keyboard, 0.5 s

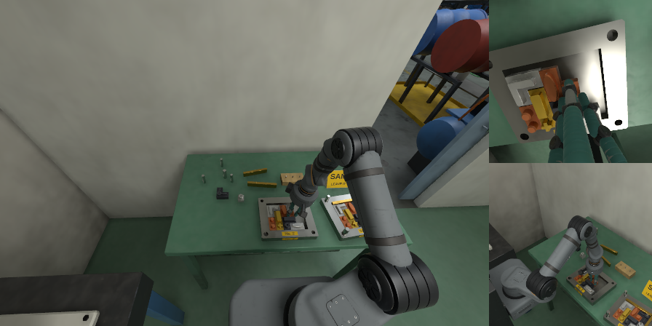R 223 823 477, -9 99 8, 84 4 53, 26. Base. Camera 1697, 0 72 70, 100 0 0

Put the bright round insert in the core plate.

> r18
